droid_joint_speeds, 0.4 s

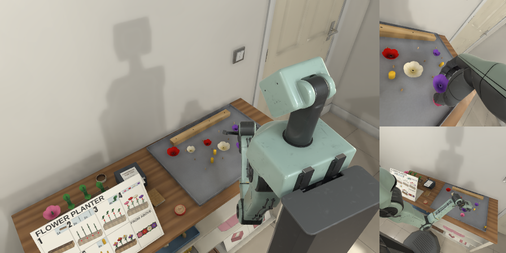R joints 26 11 117 -10 -91 13, 552 -248 86, 1 -1 -100, 74 -67 1, 52, tips 20 19 148, 31 90 151, 8 91 150, -13 49 77. Torso joints 635. Base. Camera -337 438 1215, 68 -30 -67, -41 -91 -1

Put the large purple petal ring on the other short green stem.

[-0.61, -0.12, 0.35, -0.21, -0.28, 0.20, 0.57, 0.000, 0.004, 0.003, 0.000, 0.000, 0.000, 0.000, -0.003, 0.000, 0.000, 0.000, 0.000, 0.000, 0.000, 0.000, 0.000]
